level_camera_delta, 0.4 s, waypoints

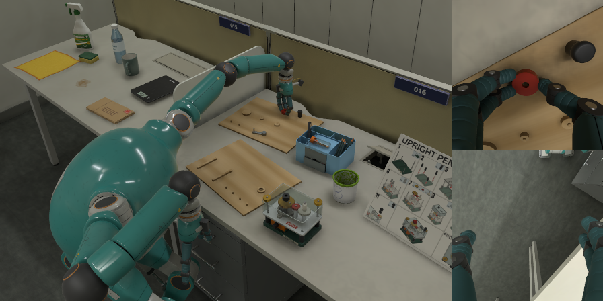R -146 970 874, 0 100 0, 28 0 96, 126, tips 0 -75 146, 12 74 147, -12 74 147. L 177 1170 1865, 0 100 1, 32 1 -95, 25, tips 0 21 145, 12 -22 146, -12 -21 146. Base. Camera 1196, -4 59 81, 100 7 0

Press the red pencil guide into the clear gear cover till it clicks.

L500482500500500500485t500490497i500508498m500508498
